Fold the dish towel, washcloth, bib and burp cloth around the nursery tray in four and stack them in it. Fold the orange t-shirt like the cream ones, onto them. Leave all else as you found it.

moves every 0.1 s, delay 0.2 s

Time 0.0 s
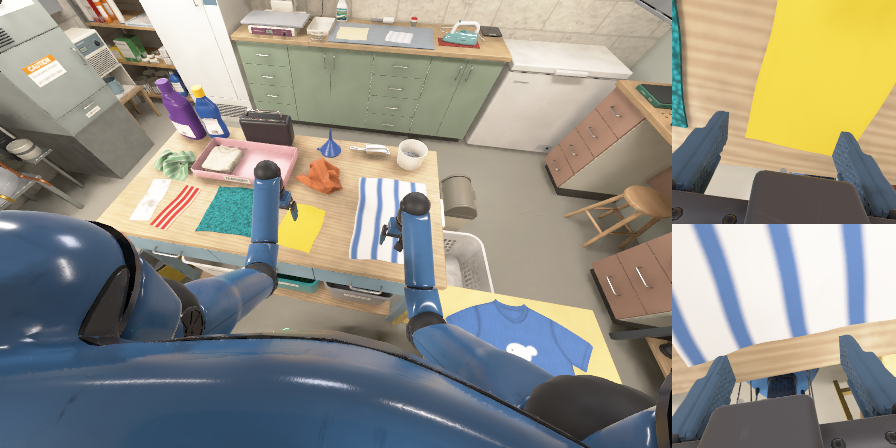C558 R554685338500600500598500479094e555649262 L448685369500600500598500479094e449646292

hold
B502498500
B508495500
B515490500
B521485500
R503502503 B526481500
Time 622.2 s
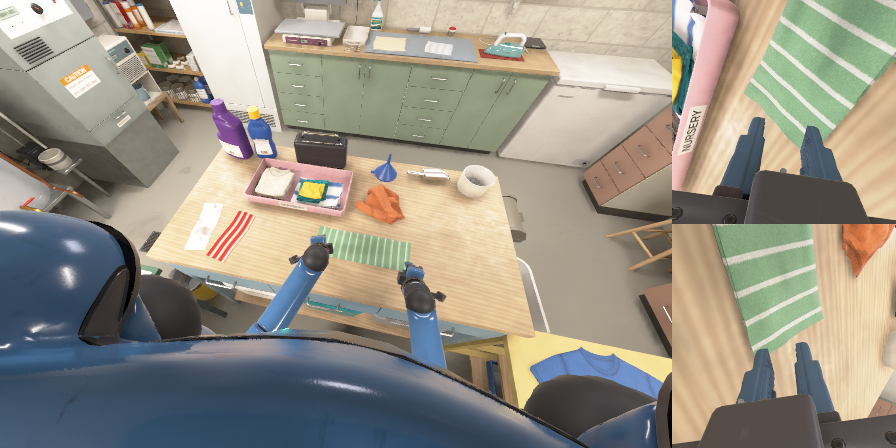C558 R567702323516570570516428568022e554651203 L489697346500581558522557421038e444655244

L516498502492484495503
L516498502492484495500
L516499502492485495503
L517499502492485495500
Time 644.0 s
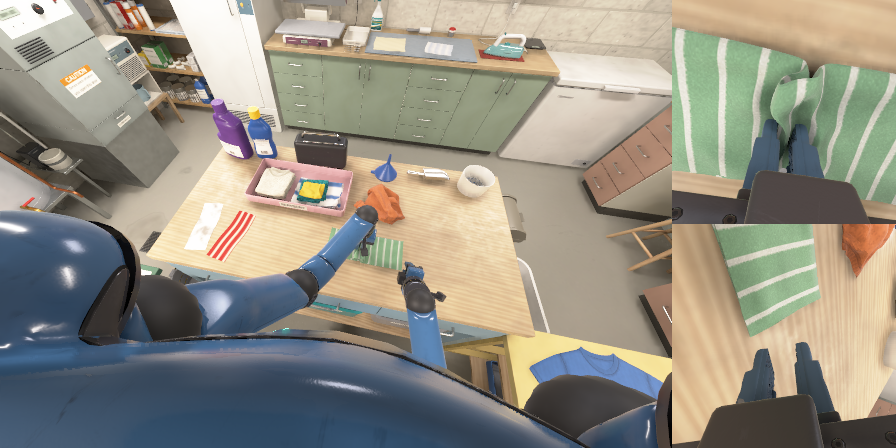C558 R567701323516569570516428568022e555651203 L525714350500600501598500479013e477644287

hold
L500506499499500501508
hold
L499506499500500500509
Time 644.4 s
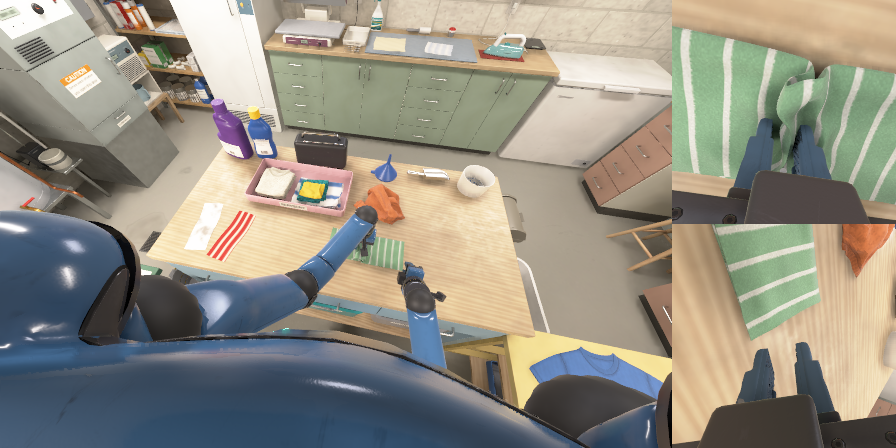C558 R567701323516569570516428568022e555651203 L525714350500600501598500479029e477644287

hold
L499506498499500501509
hold
L500506499499500501508
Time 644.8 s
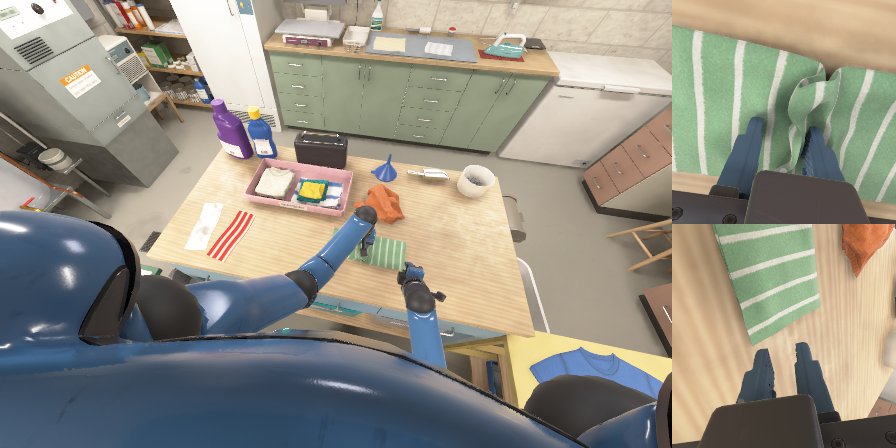C558 R567701323516570570516428568022e555651203 L525714350500600501598500479046e476645287

hold
L499506499500500501508
hold
L499506498500500501506
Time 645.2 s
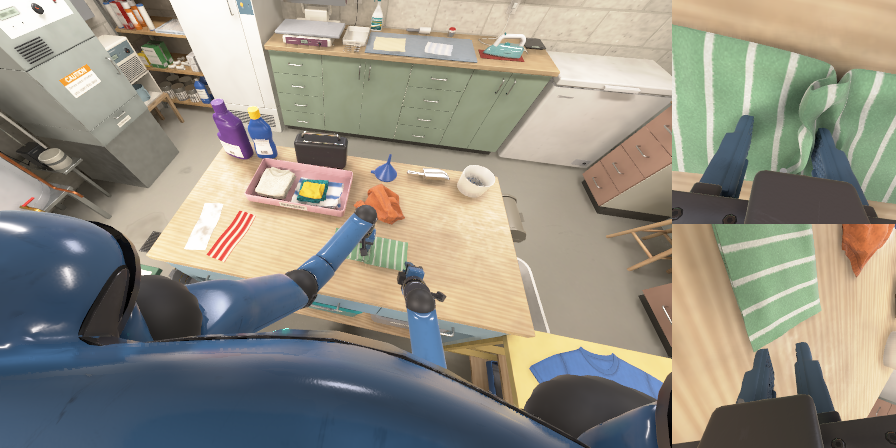C558 R567701323516569570516428568022e555651203 L525714350501600501598499479060e476645287

hold
L499506499
hold
hold
L499503498
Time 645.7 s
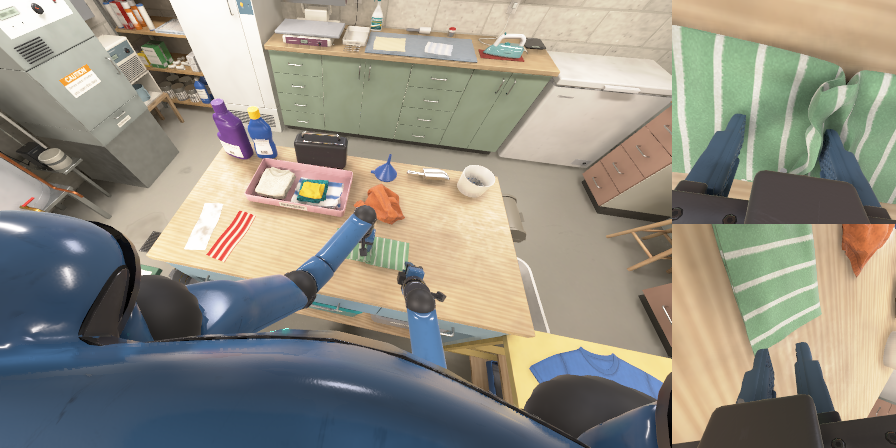C558 R567701323516569570516428568022e555651203 L524714350501600501598499478066e476645286

L500499498499500502494
L504496499
L509493499500500501484
L513494498
L513496498
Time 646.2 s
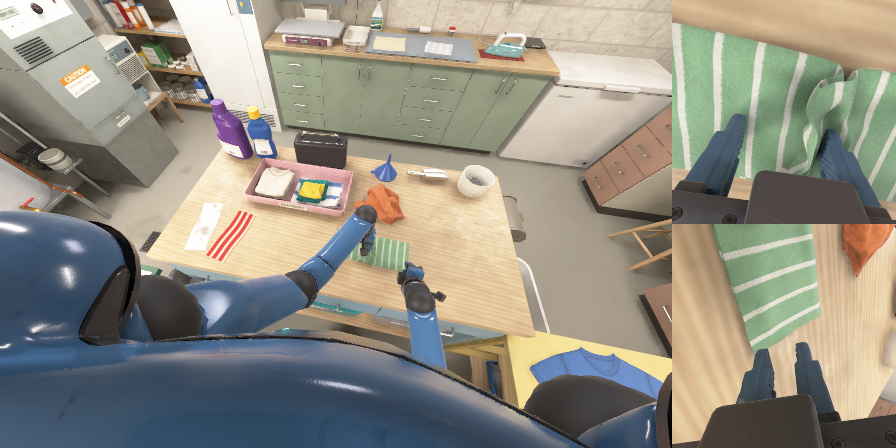C558 R567701323516570570516428568022e554651202 L525712349500600500598500479065e477644286

L508498499
L503499500
hold
hold
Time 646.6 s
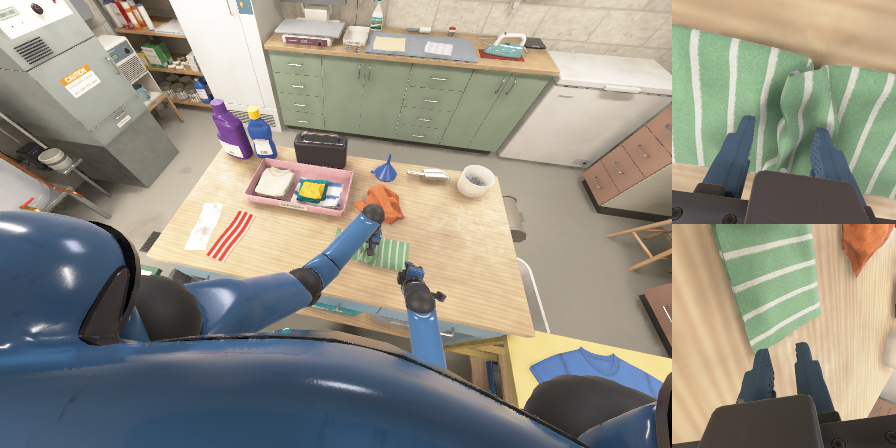C558 R567701323516570570516428568022e554651203 L530711349500600501598501479050e479643287

R500500502498500500500 L499496500
R500500504496500501496 L499492500500500500497
R501500506494500501500 L500490500
R501500507493500501494 L500489500500500500495
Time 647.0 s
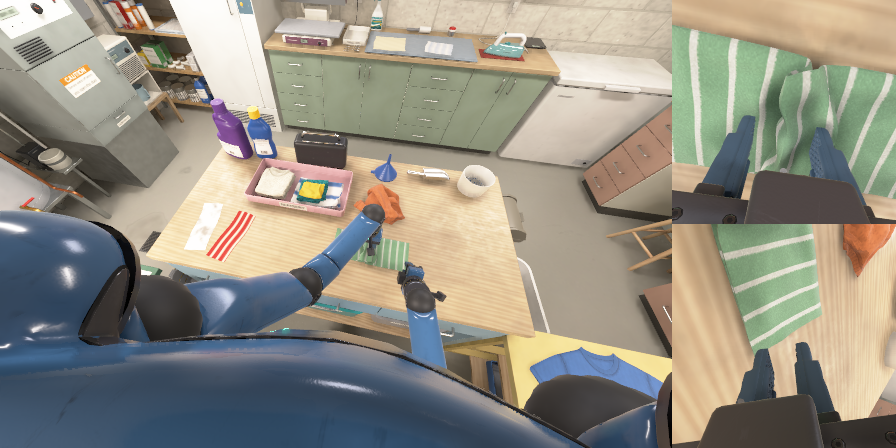C558 R567701324516571569516430569022e554651205 L530710349500600501598500478050e479643287

R501501507493500502500 L499490500
R501501508492500502497 L498491500500500500495
R501501509491500502500 L498494500
R501501509491500502497 L495498501499500500489
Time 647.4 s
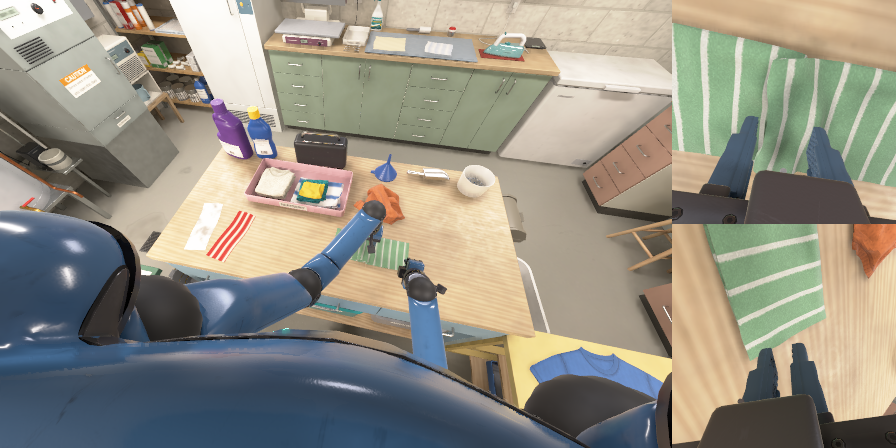C558 R567702327514578561518438576013e554653212 L529705348500600501598500478040e478644286

R501502511490500502500 L487500503
R501504512490500502500 L479500505500500500490
R501506513490500503500 L472501507
R501507512489500503496 L467503508500500500490
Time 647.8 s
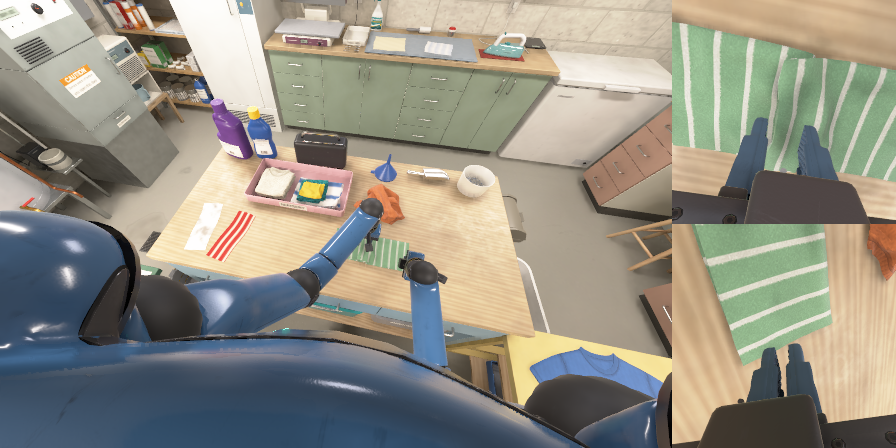C558 R568703332511587547520452585010e555655225 L524704350500600500598500478019e475645286

R501507511489500502500 L466503508
R501507509489500502495 L467503507500500501492
R500507507490500502500 L475503506
R500507504492500502500 L482505504
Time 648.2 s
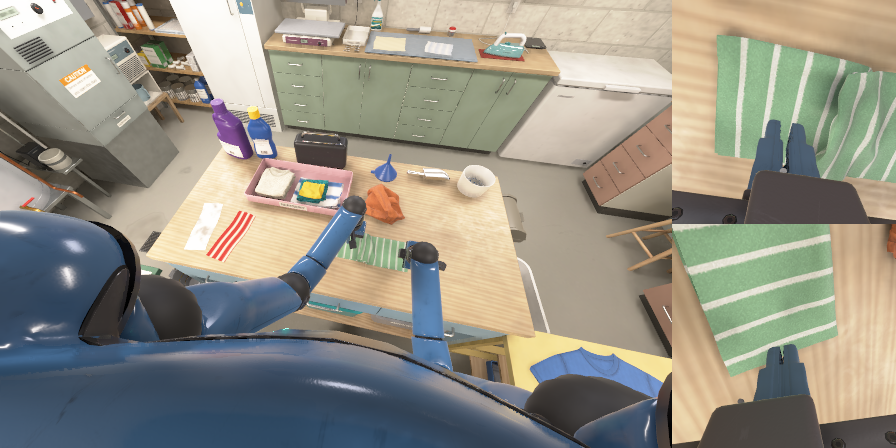C558 R568706337508594534521465591000e556655239 L511705353500600500598500478002e469647284

R500507502495500501500 L488506503
R500507502 L492507501
R500507501 L495508500
R500506501 L495510500
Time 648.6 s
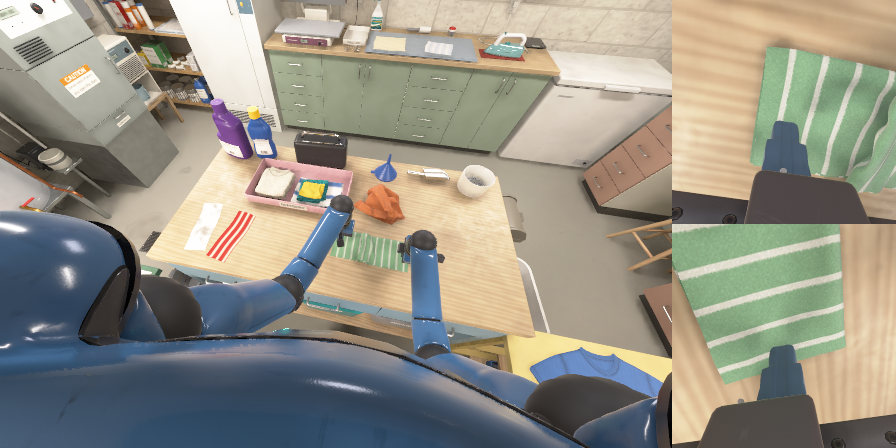C558 R568710339506597524522476594000e557654245 L503708355500600500598501478000e466648283

R500506501 L496511501
R500506501 L497510501
R500506501 L499509501
R500505500 L499508500
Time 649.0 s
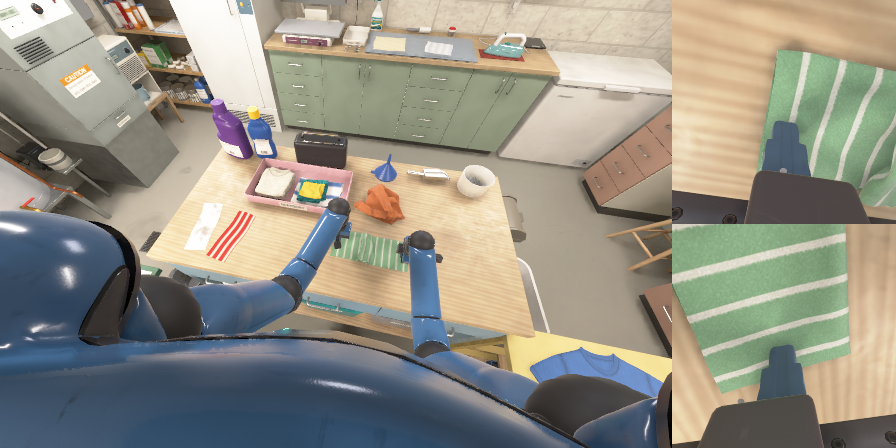C558 R568713339506597524522475594000e557654246 L502712355499600500598501478000e466648284

hold
hold
L497504500
R500502500 L494504501
